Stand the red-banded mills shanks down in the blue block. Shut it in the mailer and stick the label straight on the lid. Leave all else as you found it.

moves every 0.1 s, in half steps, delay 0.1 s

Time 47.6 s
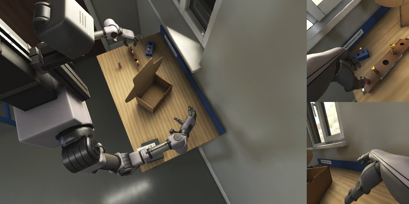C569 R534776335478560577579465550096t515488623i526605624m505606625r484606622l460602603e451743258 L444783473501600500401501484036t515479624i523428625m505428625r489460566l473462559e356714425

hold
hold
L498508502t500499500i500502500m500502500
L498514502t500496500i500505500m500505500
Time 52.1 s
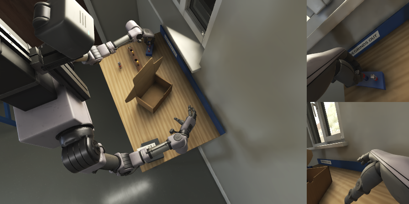C569 R534776335478560577579465550096t515488623i526605624m505606625r484606622l460602603e451743258 L480785476500600500408500460007t515465624i521443625m505443625r488458556l472461551e399730413

hold
hold
L500508500
L498518500502498498500
L498522498t501483494r500499499l500499500
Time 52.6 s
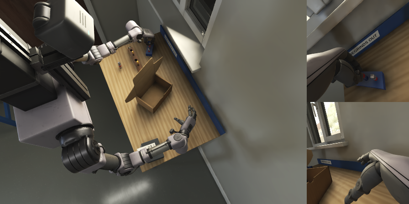C569 R534776335478560577579465550096t515488623i526605624m505606625r484606622l460602603e451743258 L480786476500600500409500460007t515465624i521443625m505443625r488458556l472461551e399731412

L498520498502500496500
L500512500
L500504500502500500500
L500502500
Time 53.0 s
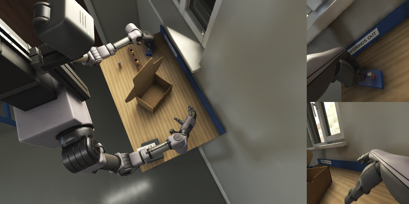C569 R534776335478560577579465550096t515488623i526605624m505606625r484606622l460602603e451743258 L480789476503600501409503459007t515465624i521443625m505443625r488457555l472460551e399731411

hold
Lt501487496i500507498m500506498
Lt500495499i500502499m500502499
Lt500501500i500499500m500499500
hold
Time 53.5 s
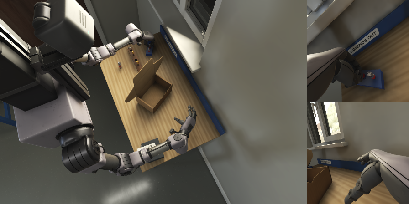C569 R534776335478560577579465550096t515488623i526605624m505606625r484606622l460602603e451743258 L480789476502600502409503459008t514466624i521442625m505443625r488457555l472460551e399731411

Lt500501500i500499500m500499500
Lm500499500
Lt500502500i500497500m500497500
Lt500507500i501493500m500492500r500501503l500501502
